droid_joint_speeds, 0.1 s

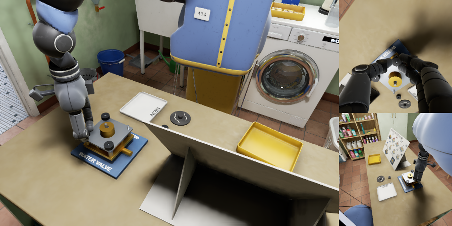R joints 123 34 -123 105 -70 22 -61, 762 -204 95, 0 0 -100, -79 -62 0, 14, tips 0 -19 176, 15 18 177, -15 18 178. Torso joints 583. Camera 1090 161 552, -71 -25 -66, -36 93 3

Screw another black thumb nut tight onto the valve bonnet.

[-0.13, 0.04, 0.20, -0.05, -0.21, -0.06, 1.59, 1.00, 0.000, 0.000, 0.000, 0.000, 0.000, 0.000, 0.000, 0.000, 0.000, 0.003]
